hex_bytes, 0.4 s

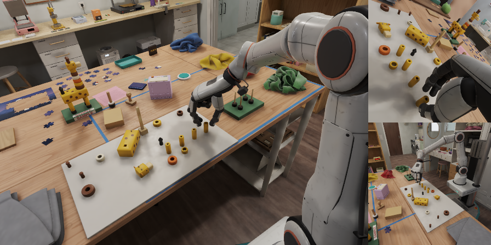R 47 523 654, -3 100 1, -97 -3 25, 28, tips 22 42 176, 33 91 178, 9 91 178, -14 57 94, -30 55 84. Base. Camera 586, -4 63 78, 100 7 0

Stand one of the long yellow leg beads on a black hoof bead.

8047FC871800800800CC4800800800800800800800800800800800800800800800800800800
